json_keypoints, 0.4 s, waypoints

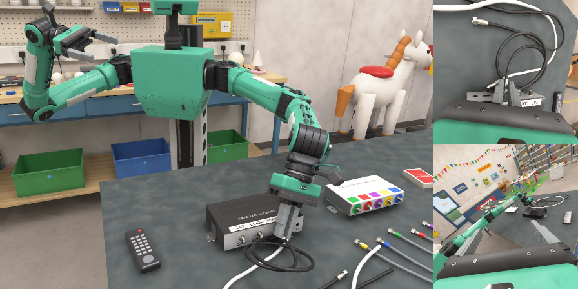R 565 -12 378, 4 98 -19, 95 -10 -31, 110. L 819 552 39, 48 -16 -86, 52 -74 42, 10. Camera 1405 549 492, -89 -23 -40, -25 97 1
{"right": {"points": [559.3, -130.0, 401.0, 503.1, -5.7, 397.9, 626.0, -19.0, 357.7]}, "left": {"points": [760.9, 570.4, 142.6, 826.5, 540.4, 45.5, 810.6, 562.8, 32.6]}}

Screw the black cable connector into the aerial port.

{"right": {"points": [559.1, -129.8, 400.3, 502.8, -5.5, 397.3, 625.7, -18.8, 357.2]}, "left": {"points": [748.8, 589.2, 132.1, 826.5, 539.0, 52.4, 805.0, 568.8, 25.7]}}
